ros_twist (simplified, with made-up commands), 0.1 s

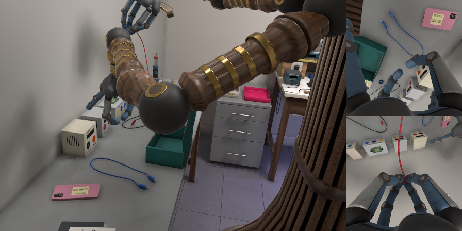R 702 -206 1258, 51 19 -84, 65 55 52, 7, tips 0 -12 178, 13 4 178, -2 15 178, -14 -5 178. L 645 94 989, 0 -1 -100, 36 93 -1, 17, tips 0 18 163, 146 0 157, 0 -18 163, -146 0 157. Base. Camera 330 1024 1465, 13 -90 -42, -99 -16 5

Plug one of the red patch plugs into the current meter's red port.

right_twist: {linear: {x: -0.026, y: 0.159, z: 0.064}, angular: {x: -0.30, y: -0.21, z: 1.19}}
right_gripper: {position: 0.000}
right_thumb: {thumb_x: 0.000, thumb_y: 0.029, thumb_z: -0.029}
right_index: {index_x: -0.035, index_y: -0.001, index_z: -0.045}
right_middle: {middle_x: 0.000, middle_y: -0.035, middle_z: -0.045}
right_ring: {ring_x: 0.034, ring_y: 0.000, ring_z: -0.044}
left_twist: {linear: {x: -0.037, y: 0.024, z: 0.006}, angular: {x: 0.00, y: 0.04, z: 1.03}}
left_gripper: {position: 0.017}
left_thumb: {thumb_x: 0.000, thumb_y: 0.000, thumb_z: 0.000}
left_index: {index_x: 0.000, index_y: 0.000, index_z: 0.000}
left_middle: {middle_x: 0.000, middle_y: 0.000, middle_z: 0.000}
left_ring: {ring_x: 0.000, ring_y: 0.000, ring_z: 0.000}
cmd_vel: {linear: {x: 0.000, y: 0.000}, angular: {z: 0.00}}
